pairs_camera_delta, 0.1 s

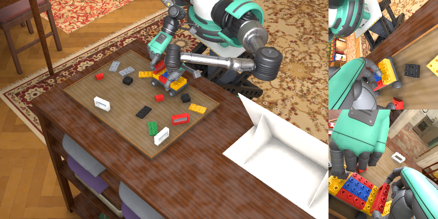R -16 -180 1689, -3 70 71, -68 51 -53, 38, tips 16 11 116, 16 82 116, 6 45 63, -10 43 57, -22 41 51. L 32 -101 1625, -31 66 68, -48 51 -71, 42, tips 15 -7 119, 14 -85 120, 6 -43 74, -10 -40 66, -21 -39 60. Base. Camera 1969, -1 -71 -70

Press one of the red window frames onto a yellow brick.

R: position x=-1 y=+8 z=+7 rotation rx=+0.4 ry=+0.1 rz=-0.1 grip=-15 thumb thumb_x=+3 thumb_y=+28 thumb_z=-6 index index_x=+3 index_y=-27 index_z=-8 middle middle_x=+0 middle_y=+0 middle_z=-1 ring ring_x=-1 ring_y=+0 ring_z=-1 little little_x=+1 little_y=-1 little_z=+1 | L: position x=+0 y=+5 z=+3 rotation rx=-0.3 ry=+0.0 rz=-0.1 grip=+1 thumb thumb_x=+0 thumb_y=+0 thumb_z=+0 index index_x=+1 index_y=-1 index_z=+1 middle middle_x=+0 middle_y=+0 middle_z=-1 ring ring_x=+0 ring_y=+0 ring_z=+0 little little_x=-1 little_y=+0 little_z=+0
